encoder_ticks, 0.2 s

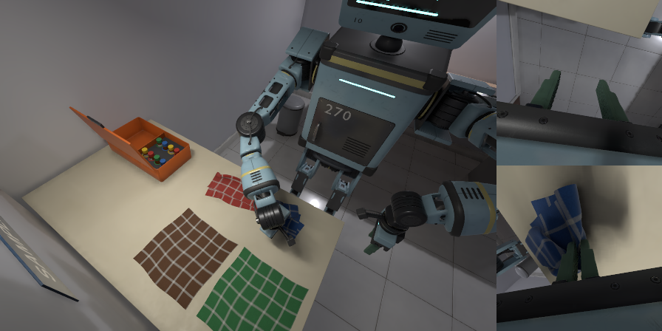R joints 73 10 -91 58 94 -88 -33, 421 -59 38, -43 6 -90, 89 -15 -44, 7. L joints 108 47 -125 119 -97 63 -18, 361 231 140, 0 0 -100, -100 0 0, 54. Torso joints 519. Base. Camera 855 31 831, -58 -33 -74, -54 84 6
2874,2161,1014,2709,3114,1050,1672,7,3281,2584,622,3408,944,2764,1841,54,519,0,0,2048

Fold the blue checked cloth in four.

2870,2138,1020,2645,3127,1032,1637,6,3281,2584,622,3407,944,2763,1841,54,519,0,0,2048
